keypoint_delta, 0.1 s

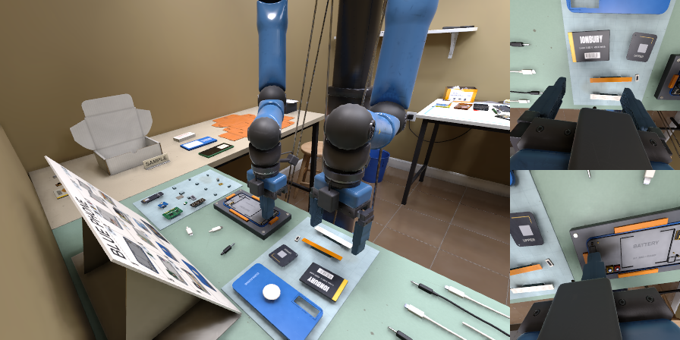R 12 409 542, 0 100 0, -71 0 71, 0. L 147 355 396, 0 100 0, -58 0 81, 94. Base. Camera 1252, -3 46 89, 100 6 0

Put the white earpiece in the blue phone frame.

R480492518 L480512525547501479453501522 B500500500
